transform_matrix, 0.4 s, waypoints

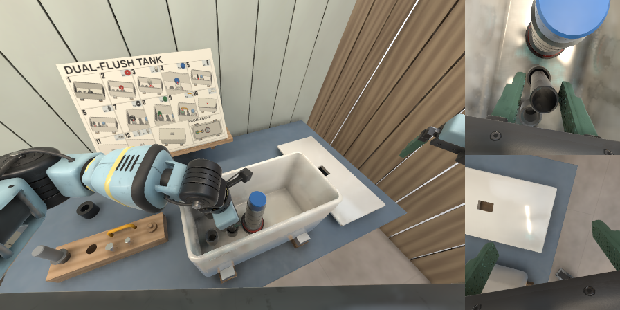R 408 -472 331, 24 -24 -94, -70 -71 0, 110. L 374 -7 159, 11 -29 -95, -94 -34 0, 40. Base. Head -1 47. Camera 182 -1 617, 68 -1 -73, -2 -100 0
right matrix: 0.672 -0.701 0.238 0.408 -0.659 -0.713 -0.239 -0.472 0.338 0.004 -0.941 0.331; gripper: 0.110
left matrix: 0.323 -0.940 0.105 0.374 -0.896 -0.340 -0.286 -0.007 0.305 -0.001 -0.952 0.159; gripper: 0.040
base: 0.000 0.000 0.000
head: -0.017 0.821

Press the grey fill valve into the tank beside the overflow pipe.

left matrix: 0.355 -0.930 0.101 0.373 -0.888 -0.369 -0.275 0.004 0.292 0.008 -0.956 0.207
head: -0.018 0.821
